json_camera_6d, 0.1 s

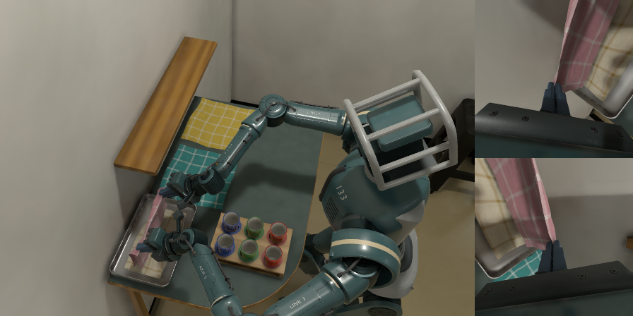R -238 115 1382, -78 21 59, -57 -61 -54, 2. L -282 265 1257, -79 21 57, 56 62 55, 2. Base. Camera 2064, 2 -62 -78
{"right": {"position": [-0.238, 0.115, 1.382], "rotation": [-0.246, 0.761, -0.601, -0.571, -0.614, -0.545], "gripper": 0.002}, "left": {"position": [-0.282, 0.265, 1.257], "rotation": [0.241, -0.756, 0.608, 0.559, 0.620, 0.550], "gripper": 0.002}, "base": [0.000, 0.000, 0.000]}

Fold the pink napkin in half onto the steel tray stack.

{"right": {"position": [-0.255, 0.113, 1.387], "rotation": [-0.245, 0.759, -0.604, -0.548, -0.622, -0.559], "gripper": 0.000}, "left": {"position": [-0.300, 0.264, 1.262], "rotation": [0.241, -0.759, 0.605, 0.543, 0.622, 0.564], "gripper": 0.000}, "base": [0.000, 0.000, 0.000]}
